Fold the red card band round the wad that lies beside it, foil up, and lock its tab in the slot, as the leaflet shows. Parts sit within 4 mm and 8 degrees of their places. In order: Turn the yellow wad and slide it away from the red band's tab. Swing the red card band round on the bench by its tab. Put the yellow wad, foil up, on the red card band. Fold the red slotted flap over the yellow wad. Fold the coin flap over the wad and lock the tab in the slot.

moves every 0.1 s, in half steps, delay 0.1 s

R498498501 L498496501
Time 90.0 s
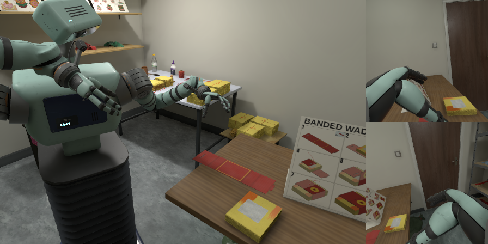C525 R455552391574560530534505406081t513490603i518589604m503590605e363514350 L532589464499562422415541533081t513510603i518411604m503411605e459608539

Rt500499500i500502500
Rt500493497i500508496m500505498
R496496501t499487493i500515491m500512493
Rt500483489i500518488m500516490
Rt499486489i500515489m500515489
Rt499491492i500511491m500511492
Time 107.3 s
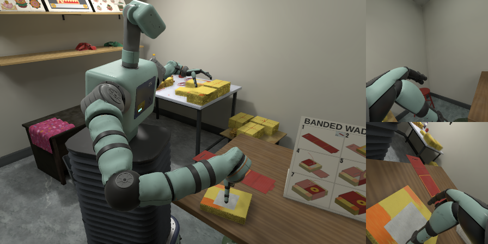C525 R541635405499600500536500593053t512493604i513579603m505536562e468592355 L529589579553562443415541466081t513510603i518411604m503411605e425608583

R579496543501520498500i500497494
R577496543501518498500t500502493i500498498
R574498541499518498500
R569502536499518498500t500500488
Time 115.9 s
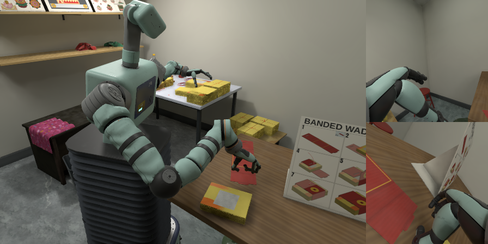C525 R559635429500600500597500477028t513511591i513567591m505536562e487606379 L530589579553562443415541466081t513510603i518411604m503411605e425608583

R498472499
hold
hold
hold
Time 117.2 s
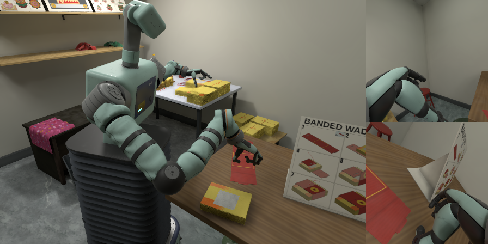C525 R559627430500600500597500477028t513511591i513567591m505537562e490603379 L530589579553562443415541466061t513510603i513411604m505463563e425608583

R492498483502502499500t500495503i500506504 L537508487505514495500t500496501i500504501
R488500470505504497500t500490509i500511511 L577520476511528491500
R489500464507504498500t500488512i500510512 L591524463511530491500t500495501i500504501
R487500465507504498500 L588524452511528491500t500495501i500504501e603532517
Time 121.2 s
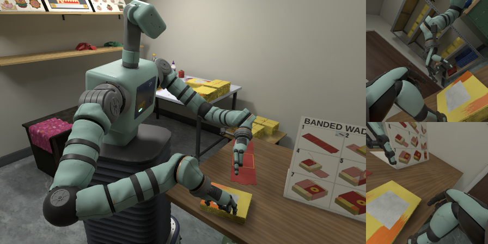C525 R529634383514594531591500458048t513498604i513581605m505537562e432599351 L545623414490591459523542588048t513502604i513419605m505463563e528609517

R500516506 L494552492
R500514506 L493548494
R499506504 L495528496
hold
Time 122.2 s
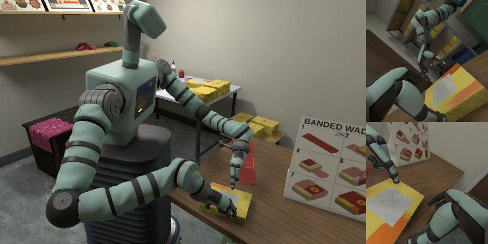C525 R529638384514594531591500458048t513498604i513581605m505537562e432602352 L544634412489591459523542588048t513502604i513419605m505463563e525612514

hold
hold
R500512506 L496512499
R503528511 L495528495
R504530514500502500500 L494530492
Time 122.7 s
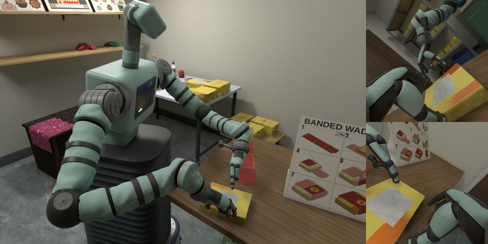C525 R529640384514594531591500458048t513498604i513581605m505537562e432603353 L544635412489591459523542588048t513502604i513419605m505463563e525613514

R504524516 L491522489
R505512518 L491512487
R505500518 L491500487
R503492513 L494492492
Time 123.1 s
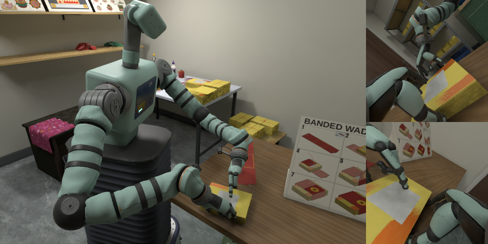C525 R531645387515594531590500457048t513498604i513581605m505537562e434608356 L542641409489591459523542588048t513502604i513419605m505463563e522614511

R501484511 L495484496
R500470508t503499500 L496470499
R500456506i502499500 L496456499t500496501
R500450506t505499500i503499501 L496450501t501495501
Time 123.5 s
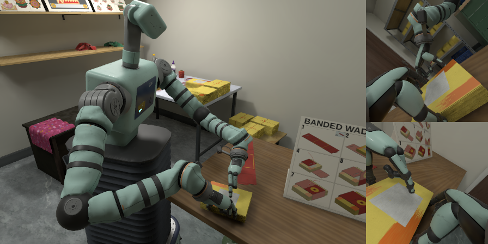C525 R531643389514594531590500457048t510498604i511581604m505537562e435608356 L542638408489591460523542588052t512506603i513419605m505463563e523613511

R499454504 L496452501t501494501
R499470504t505499500 L496468499t501492501
Rt505499500i503499500 Lt501491501
Rt506499500 Lt501491501
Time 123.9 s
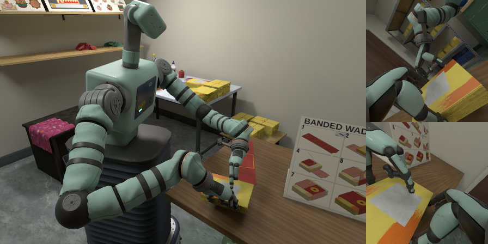C525 R531635389515594531590500457048t511498604i512581605m505537562e437603353 L542630408490591460524541588053t512507603i513419605m505463563e526610511

Lt501490501
R503494513500498500500t507499500 L498494506
R517496542502496499500i504499501 L511494536500498500500t501489500
R533498574504494499500t507500500 L527494568500494500500t501489500
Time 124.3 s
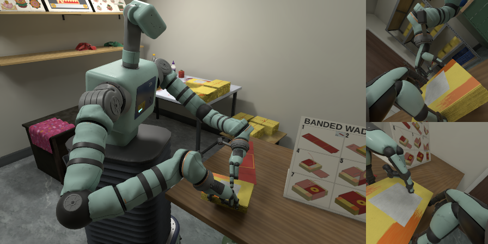C525 R532634390514594531591500458049t511497604i512581604m505537562e437603353 L542630409490591460524541588052t512505604i513419605m505463563e526610512

R543496589502492501500 L535494583499492502500t501489500
R544494593500490500500 L532496584499494502500
R542494593502492499500t508500499i504499500 L531496581499494502500t502491500
R541496590502492499500 L531496581498492501500
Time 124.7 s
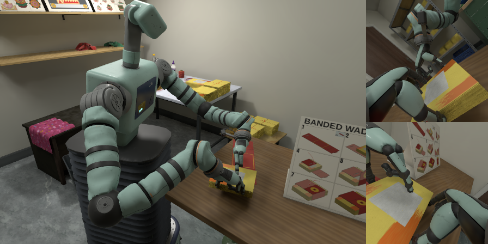C525 R541635407512594532593501463048t511498604i512581605m505537562e452610360 L551630428492592461519540590049t512503604i513419605m505463563e528612527

R540498592502490499500t509499499 L531500581498492501500
R542498593502492499500t509500500i504498501 L531500581498494501500
R542500593502492499500t510500501 L533502582498494501500t502492500
R542502593502492499500 L534504580500494500500
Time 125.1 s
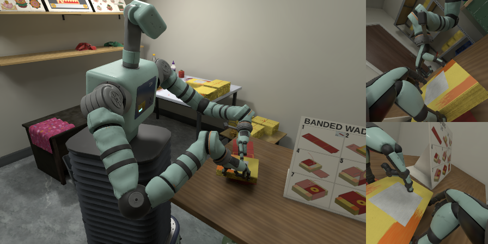C525 R551635425511594533595501468049t511497603i512581604m505537562e467615370 L559630446494591460513540590049t512503604i513419605m505463563e527613542

R540504588502492499500t510500501 L530506577500494500500
R535506583501492498500t510500500 L527506572498494501500
R529506568501494498500i504498500 L522506556498494501500
R522504554502494499500t510501500 L515506542
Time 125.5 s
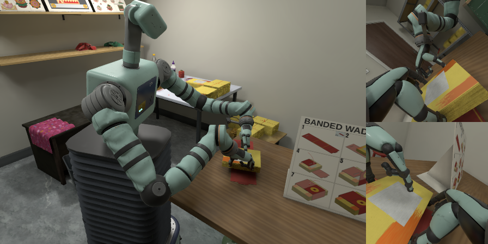C525 R559638442509594533596500473049t512497604i513580605m505537562e479617383 L566633464496592460509540591050t512503604i513419605m505463563e524612554

R518504547 L511508534498496501500
R517506544502496499500i504499501 L512508532498496499500
R516508546502496499500 L512508532498496499500t501492500
R517506544502496499500 L510508530
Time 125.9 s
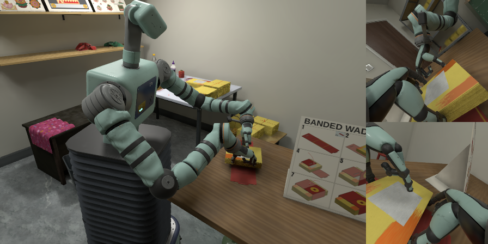C525 R564640451508594533597501476049t513497604i513581604m505537562e484617390 L570635473498591460506540591050t512503604i513419605m505463563e522612560

R508500529 L506502516
Rt509502500 L500498500499498502500t501492500
R498496506t508501500
Rt507501500 L494496492498500499500
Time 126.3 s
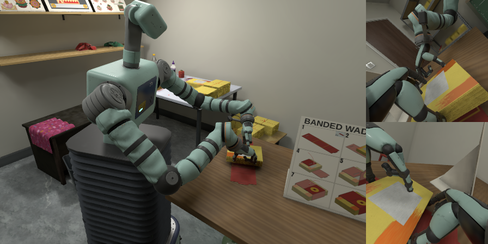C525 R565641455508594534597500477049t514498604i513581605m505537562e487617394 L572636477497592460505540592050t511503604i513419605m505463563e521612562

Rt507501500 L494496492t501491500
Rt506501500
L496498493t501490500
R496504505500498500500t506501500 L494506492496498501500
R497512503500496500500t505501500 L493514490496496501500t501489500
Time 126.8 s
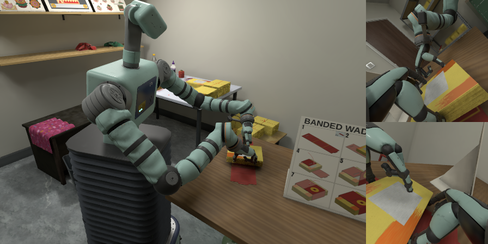C525 R566641455508594534597500477048t513498604i513581604m505537562e487617395 L572636477498592460505540591049t511503604i513419605m505463563e521612562

R497512503500496500500 L494514490
R496510505i503497501 L494510492t502489500
R498506506t505500500 L494504492t502488500
R498502506i504496501 L496502493
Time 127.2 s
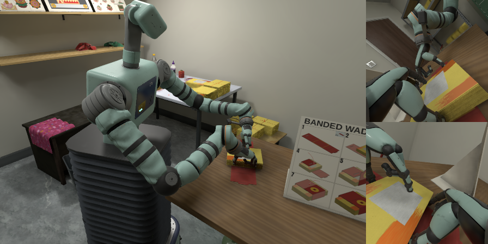C525 R566644454507594532598500478048t512499604i513582604m505537562e486617394 L572640477498591459503541591049t511502604i513419605m505463563e520614561

L497500497
R496498505t505501500i504496501 L498496501t502488500
R495498503 L497496503
R496498501t504502500 L499496504t501490500
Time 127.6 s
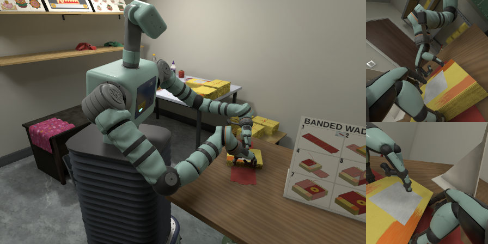C525 R566645455507594533598500479048t512499604i513582604m505537562e486617394 L572641477498591459504541591046t512500604i513419605m505463563e519614562

Ri503495501 L498496506
R496498499t503502501i502495501 L499496510
R497498495t502502501i501496501e502494492 L503496519
R498496493t501502501 L505494528
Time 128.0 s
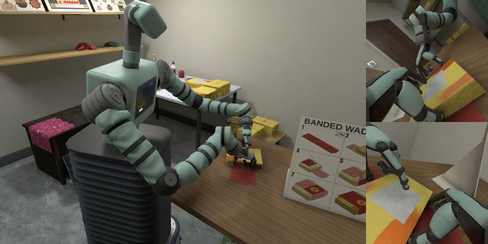C525 R565645454507594533598500479045t515500604i515579605m505537562e486618394 L572641479498591458503542591042t512496604i513419605m505463563e519614563

Rt499501500i499501500 L503496519t500503501
Rt497497500i497503499 Lt500509500
R496498499i497503499 L498496499t500510500
Rt498497499
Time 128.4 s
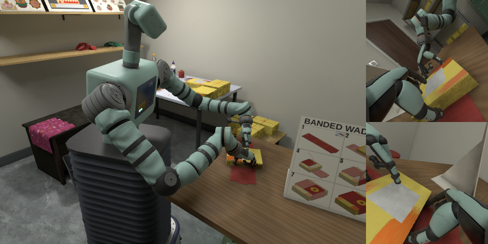C525 R565645454507594533598500479044t515501605i514578605m505537562e486617393 L573641483498591458503542591041t512495605i513419605m505463563e518614564

Lt500504500
Ri500501500
R497496497t500499500 L496498499
L495498496
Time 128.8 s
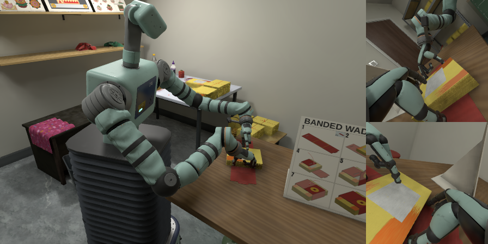C525 R565645454507594533598500479048t513498604i513580605m505537562e486617393 L573641483498591458503542591048t512502604i513419605m505463563e518614564

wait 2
L498496499
hold
R497498497496502501500 L505498520504496499500t500497496i500506493
R497502497487502503500 L513500556515492500500t500492491i500511487
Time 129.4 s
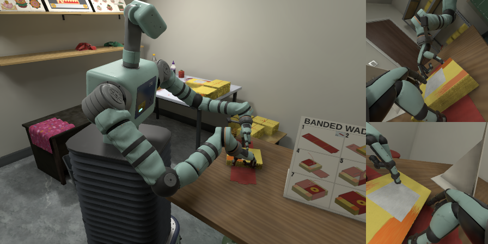C525 R565645453507594533598500479049t513498604i513581605m505537562e485617393 L573641483498591458503542591049t512502604i513419605m505463563e518614564

R496504499484502504500 L520504578521490500500t500489487i500511487
R496504501485502502500 L522506583521488500500t500492492i500502497
R496504499489502501500 L521508579519492499500t500493498i500505500m500500499
R499504498494500500500 L517514571515496500500t500501499i500501498m500501500
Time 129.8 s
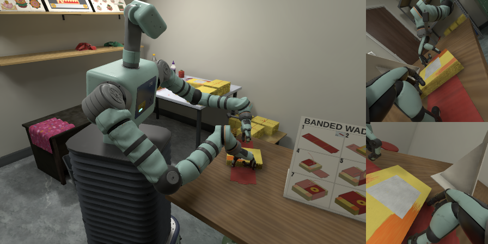C525 R564647453505597523597500477049t513498604i513581605m505537562e487617395 L577642498501595470497530595031t513491593i513431593m505463563e517609572

R498504499 L512518553512498501500t500498498i500500499
L506522531508500500500t500490497i501507499m500500498
R496502499500500500500 L501522513t500499498i500500499m500499500
Rt499501500 L498518501
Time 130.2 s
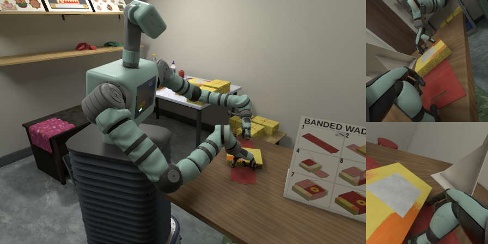C525 R565647453505598520597500477049t513497604i513581605m505537562e488616396 L580647511501598478495522597026t513487592i513433593m505464562e517606575

L497508495m500500501
L496500491
Rt499501500 L497500489t500502500
L497500489t501501500
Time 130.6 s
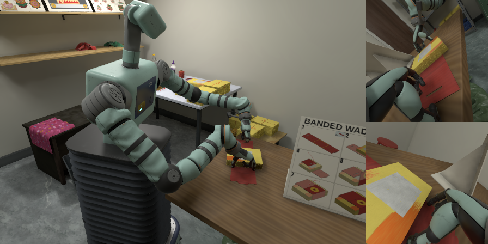C525 R564647453505598520597500477049t513498604i513581605m505537562e488616396 L580650511501598479495521598028t512488591i513433591m505463562e516607575

L497500489
L496498491
Rt498501500 L496496491
L496492493
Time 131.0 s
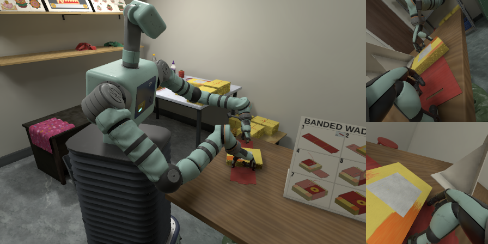C525 R564647453505598520597500477049t513498604i513581605m505537562e488616396 L580649509501598479495521598030t512490591i513432591m505463562e517607574

L496488493t502499500
L496486493t502498499
Rt500501500 L496482493
L496478493
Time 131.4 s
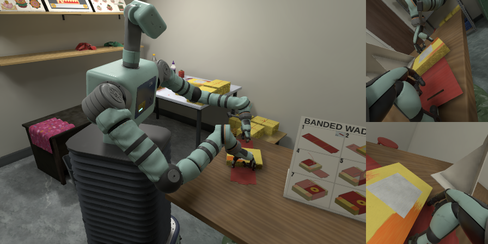C525 R564647453504598520597500477049t512498604i513581605m505537562e488616396 L580648509501598479495521598030t513491591i513432591m505463562e517607575

L496474491t501498499
Rt502501500 L497470489t501498499
Ri500499499 L496466484
L493466479t501498499
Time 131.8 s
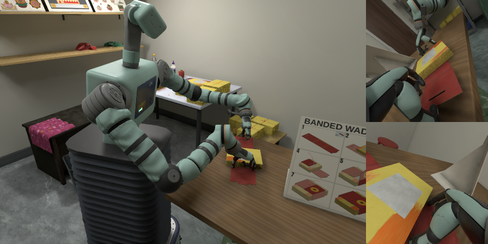C525 R564647453504598520597500477049t511498604i513581605m505537562e488616396 L579643508501598479495521598029t513490591i513432591m505463562e517605576

Rt503501500 L492466477t501498499
Ri500501500 L492470475
Rt504501500i500501501 L491472473
L492474471
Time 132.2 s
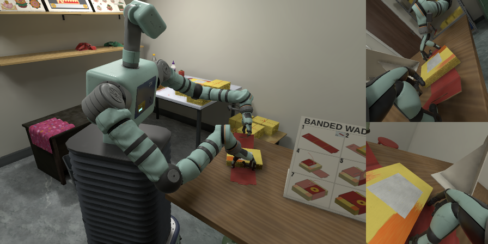C525 R564647453504598520597500478048t511498603i513580604m505537562e488616396 L579636504501598479495521598028t513488590i513432591m505463562e519602576

Rt504501500 L493474479
Rt504501500 L497470497
L500470506t500501500
hold
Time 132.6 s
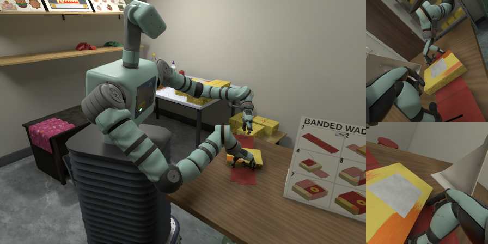C525 R564647452505598520597500477048t513498603i513581605m505537562e488616396 L578631501501598479495521598027t514487590i513432591m505463562e521600576

hold
L498498499t499501500
hold
Rt501501500i500500499
L498498501499498502500t500503501i500497501
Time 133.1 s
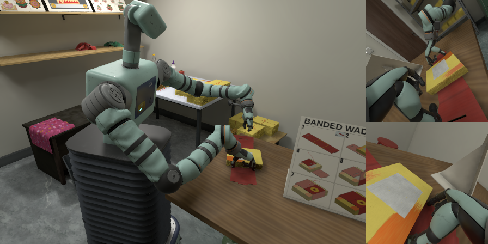C525 R564647452505598520597500477048t514498603i513581605m505537562e488616396 L578629502501598479495521598028t513488590i513432591m505463562e521599577

R499500504t501501501 L500502516500488508500t500508507i500492507
R500498506 L502506532500476516500t500511511i500487513
R500498508i500500501 L500506537498470520500t502510511
R498498508t501502500 L500508537498470522500t500507507
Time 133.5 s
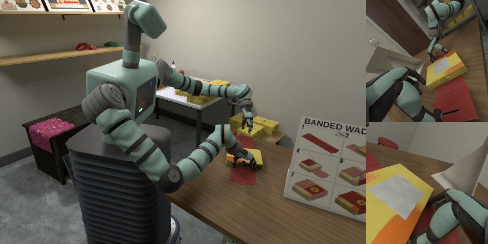C525 R565647453505598520597500477048t514498604i513581604m505537562e488616396 L578631507495597478481521596043t513497599i512420602m505463562e519599579

R497500503t500502500 L499508539498470522500t499503503
R498502501t500502500 L500508537497470520500
L500508535498470520500
Rt500502501 L500510535498472522500
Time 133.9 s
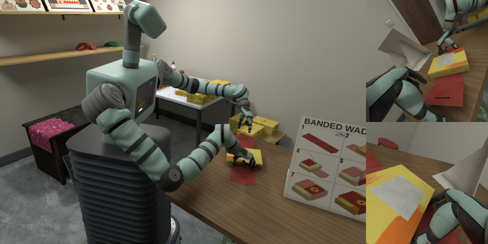C525 R565647454505598520597500477048t513499604i513581605m505537562e488616397 L578633515485595473456518588048t513502604i513419605m505463562e515597585

Rt499503501 L500514531498472522500e487504509
R498504499 L499518525497472524500e488506505
R498504499 L499520518495474524500
Rt499504500 L498524516495474524500
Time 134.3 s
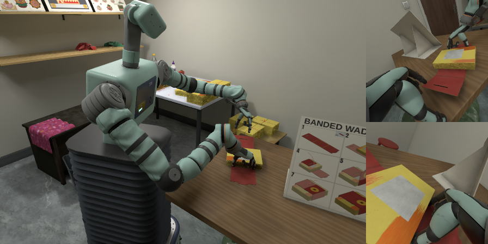C525 R565647454504598521597500477047t513499604i513581605m505537562e488616397 L578637522474591466436510576048t512502604i513419605m505463562e511597588

L497528510495474524500
L495530503494474523500
Rt499504500 L490528485494478515500
L488524470496484507500
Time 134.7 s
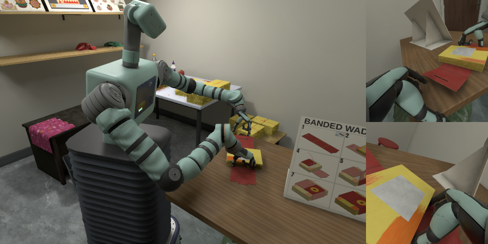C525 R565647455504598521597500477047t512499604i513581605m505537562e488616397 L577643523466583456421500562048t512502604i513419605m505463562e509598588

Ri500500499 L487512457497492503500
L487504451
Rt499505501 L486500448
L487498449501500498500
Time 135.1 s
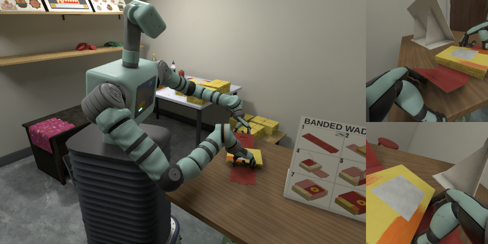C525 R565647455504598521597501477047t512499604i513580604m505537562e488616397 L575646513467582453418500557048t512502604i513419605m505463562e509601586

Rt499506501 L488490453503504488500
Ri500500501 L489486459505510481500
L492480471506512473500
Rt499506500 L492476477507512469500
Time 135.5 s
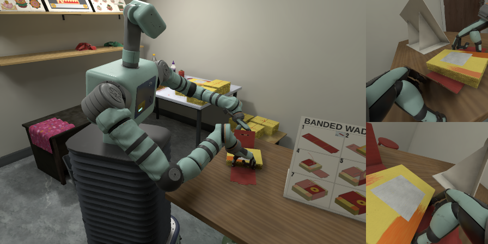C525 R565647455504598521597501477047t512499604i513581605m505537562e488616397 L573645504473586457421506561048t512502604i513419605m505463562e511602584

L493474479509512467500
Rt500507501 L494474477512512466500
L494472471512512466500
L491470464511512468500
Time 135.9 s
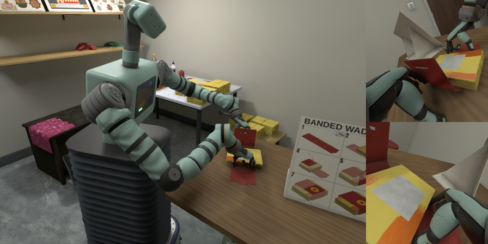C525 R565647455504598521597501477047t512499604i513581605m505537562e488616397 L572640500493594465431520569048t512502604i513419605m505463562e510602585

Rt500507501 L491476458509510469500
L495484453506506471500
L497494453503504474500
L497504458500504477500
